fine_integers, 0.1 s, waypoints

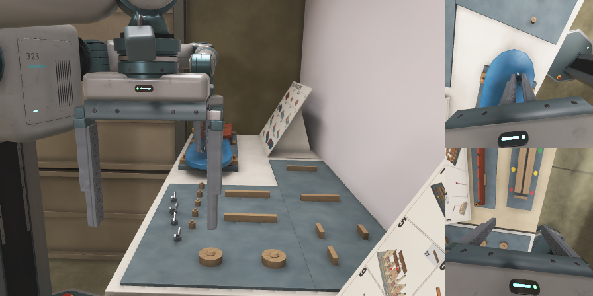R 642 -419 177, 0 0 -100, -96 -28 0, 128. L 439 282 79, 0 0 -100, -72 -70 0, 15. Base. Camera 837 -777 360, -29 93 -24, 95 30 2
64161,-41937,17696,-25067,18898,-37,12783,43900,28172,7904,28927,-12206,63,1491,0,0,0

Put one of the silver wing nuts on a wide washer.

64171,-41973,17612,-25070,18902,-63,12783,42846,35926,8230,29741,-10286,-15,40,34,-26,1
